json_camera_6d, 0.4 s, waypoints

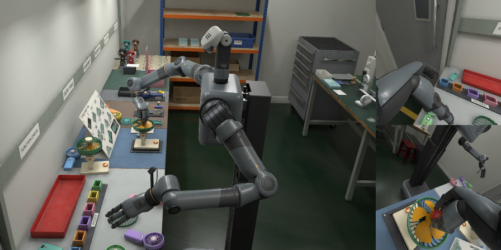R -268 -35 2170, -4 90 44, 44 41 -79, 19, tips 17 29 123, 25 65 124, 6 65 124, -13 40 62. L -240 321 1350, -46 45 76, 74 -28 61, 96, tips 17 13 122, 29 -106 123, 6 -107 125, -18 -107 121. Base. Camera 1128, 4 -90 -44
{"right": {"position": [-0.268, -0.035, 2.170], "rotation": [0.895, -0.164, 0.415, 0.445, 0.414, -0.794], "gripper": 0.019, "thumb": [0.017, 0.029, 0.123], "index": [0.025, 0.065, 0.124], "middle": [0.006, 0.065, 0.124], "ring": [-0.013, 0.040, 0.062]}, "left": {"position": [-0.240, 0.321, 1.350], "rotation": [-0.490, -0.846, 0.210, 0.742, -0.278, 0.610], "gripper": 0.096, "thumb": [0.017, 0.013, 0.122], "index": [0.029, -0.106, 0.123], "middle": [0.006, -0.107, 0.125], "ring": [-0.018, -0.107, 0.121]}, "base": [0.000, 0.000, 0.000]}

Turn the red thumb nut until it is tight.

{"right": {"position": [-0.267, -0.035, 2.167], "rotation": [0.923, 0.207, -0.325, -0.383, 0.395, -0.835], "gripper": 0.005, "thumb": [0.019, 0.044, 0.119], "index": [0.024, 0.057, 0.122], "middle": [0.006, 0.059, 0.122], "ring": [-0.013, 0.041, 0.058]}, "left": {"position": [-0.239, 0.321, 1.351], "rotation": [-0.490, -0.846, 0.211, 0.742, -0.278, 0.611], "gripper": 0.096, "thumb": [0.017, 0.013, 0.122], "index": [0.029, -0.106, 0.124], "middle": [0.006, -0.107, 0.125], "ring": [-0.018, -0.107, 0.121]}, "base": [0.000, 0.000, 0.000]}
